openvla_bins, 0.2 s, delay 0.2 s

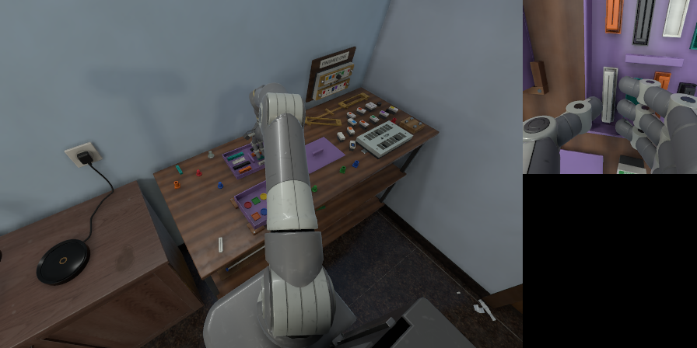R 22 -94 1117, 7 73 68, -50 -56 66, 17, tips 0 -21 176, 30 19 178, 0 19 178, -30 19 178. Base. Camera 843, 0 -64 -76

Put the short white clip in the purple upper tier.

118 138 103 130 115 115 35 128 128 128 128 129 128 128 129 128 128 129 128 128 128 128
